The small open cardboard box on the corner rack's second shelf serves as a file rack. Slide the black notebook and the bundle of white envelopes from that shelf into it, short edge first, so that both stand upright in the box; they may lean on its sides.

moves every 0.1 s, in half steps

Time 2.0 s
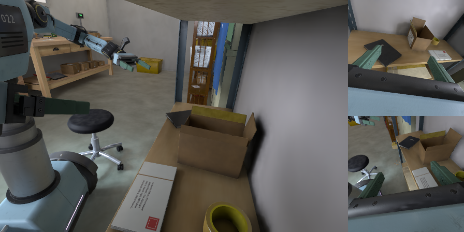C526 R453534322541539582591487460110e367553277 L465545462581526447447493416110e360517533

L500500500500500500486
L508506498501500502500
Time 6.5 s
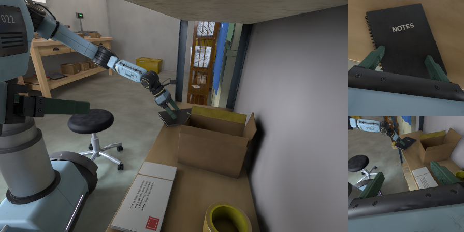C526 R453534322541539582591487460110e367553277 L509600457563577492488500401096e409541494

L488464502504502500500
L486456499508504493500
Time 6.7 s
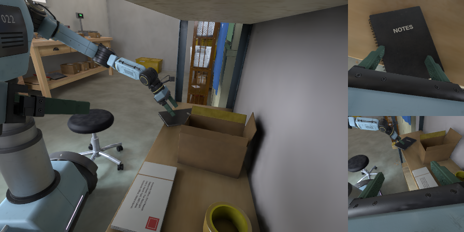C526 R453534322541539582591487460110e367553277 L508595457564576493486502401096e408540496

L474474498514510488500
L462492498517514481500
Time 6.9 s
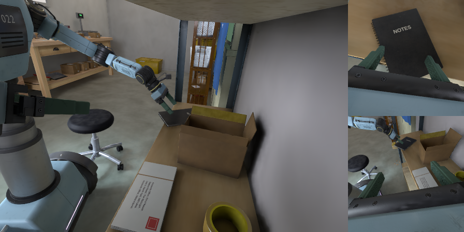C526 R453534322541539582591487460110e367553277 L505593457567574494484507402096e406539500

L457498496520516478500
L455498493521518477500
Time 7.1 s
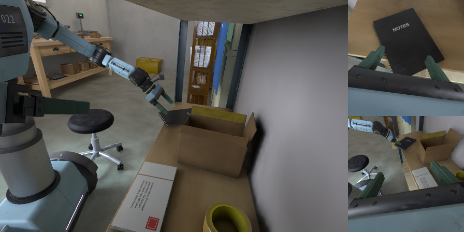C526 R453534322541539582591487460110e367553277 L499592456574567495478518404096e402541503

L456498495523520476500
L460500497523518476500
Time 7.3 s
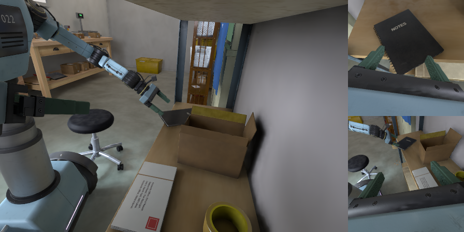C526 R453534322541539582591487460110e367553277 L494592456580560495473529408096e397542506

L466502501521518477500
L470504500521520477500
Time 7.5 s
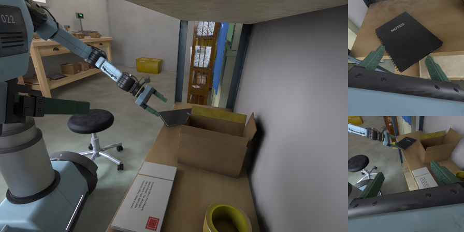C526 R453534322541539582591487460110e367553277 L491592456584553494470539413096e393544508

L476506502524520478500
L479508503527518478500
